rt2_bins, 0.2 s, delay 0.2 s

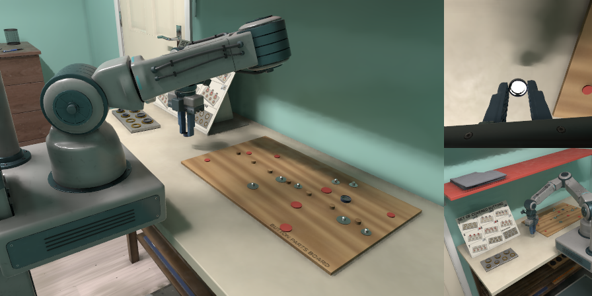R 410 219 61, 1 -1 -100, 29 -96 1, 24. Base. Camera -82 -683 484, 52 74 -43, 83 -56 2

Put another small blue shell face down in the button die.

0 120 166 128 128 127 139 210 128 128 128
